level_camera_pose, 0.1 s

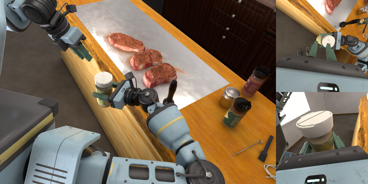R -108 601 537, -89 21 41, 42 1 91, 61. L -155 459 559, 44 89 13, 77 -30 -57, 28. Camera 743, 5 75 66, 100 -7 0
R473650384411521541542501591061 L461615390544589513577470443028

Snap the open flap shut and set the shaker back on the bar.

R485650379415521549550501586051 L453611389544589513577470443068
